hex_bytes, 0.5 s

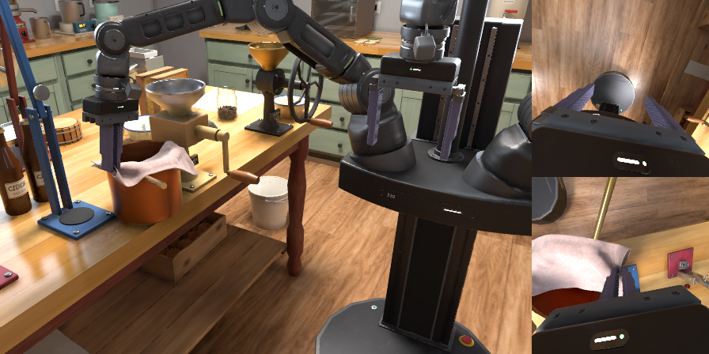R -336 400 863, -12 98 -15, -47 -19 -86, 10. L 238 282 689, 0 100 0, -86 0 51, 110. Camera 1427, 0 45 89, 100 0 0

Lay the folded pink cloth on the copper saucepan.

7F48087FD800800800C9A800800800800800800000
